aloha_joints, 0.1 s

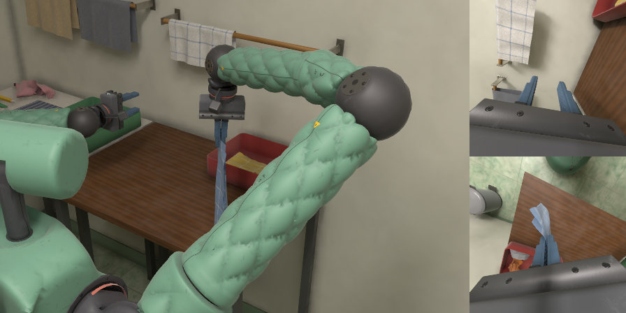R joints 139 27 -117 109 -48 76 30, 636 -8 276, -1 4 -100, -59 80 4, 2. L joints 107 79 -103 130 9 -51 -4, 762 408 236, 100 0 -5, -5 0 -100, 40. Torso joints 457. Camera -357 -710 903, 73 48 -48, 56 -83 2
[1.868, 1.387, -1.791, 2.275, 0.156, -0.883, -0.065, 0.37, 2.432, 0.476, -2.049, 1.905, -0.837, 1.320, 0.519, 0.02, 0.457]

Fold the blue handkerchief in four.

[1.865, 1.385, -1.789, 2.274, 0.137, -0.883, -0.050, 0.37, 2.435, 0.472, -2.050, 1.900, -0.838, 1.328, 0.510, 0.03, 0.456]
